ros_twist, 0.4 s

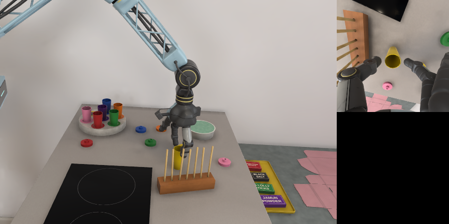R 788 -107 97, 0 0 -100, -7 100 0, 56, tips 0 -41 176, 30 122 160, 0 38 178, -30 125 157. Camera 452 -1009 687, 27 86 -43, 96 -27 7

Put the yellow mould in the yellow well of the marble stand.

twist: {linear: {x: -0.002, y: 0.000, z: -0.025}, angular: {x: 0.00, y: 0.00, z: 0.00}}
gripper: {position: 0.039}
thumb: {thumb_x: 0.000, thumb_y: 0.017, thumb_z: 0.000}
index: {index_x: 0.000, index_y: 0.000, index_z: 0.000}
middle: {middle_x: 0.000, middle_y: -0.018, middle_z: 0.000}
ring: {ring_x: 0.000, ring_y: 0.000, ring_z: 0.000}
